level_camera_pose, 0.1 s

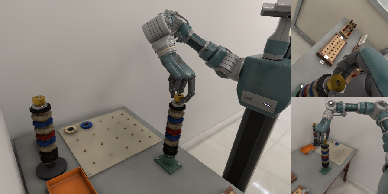R 129 247 547, 1 100 1, 74 0 -67, 25, tips 15 25 124, 24 66 125, 5 65 125, -10 43 56, -22 42 51. Base. Camera 535, 3 43 90, 100 -8 0
R532562387501600501574500433025t500500500i500500500m500500500r500500500l500500500 B500500500

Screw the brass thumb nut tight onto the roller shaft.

R532562387500600500575500434011t501504499i499497499m500499499
